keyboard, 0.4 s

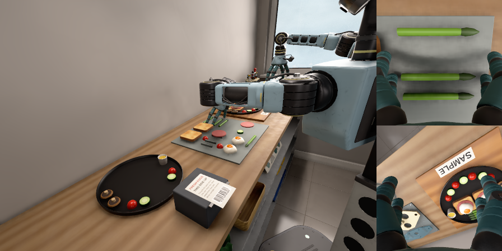R 535 199 1097, 0 100 0, -94 0 -35, 112, tips 19 -66 131, 19 66 131, -19 66 131, -19 -66 131. L 137 389 982, -26 94 21, 62 0 79, 112, tips 19 73 127, 19 -73 127, -19 -73 127, -19 73 127. Base. Camera 418, -3 39 92, 100 8 0

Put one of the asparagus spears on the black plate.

L> thumb 0 -6 3 index 0 6 3 middle 0 5 3 ring 0 -6 3
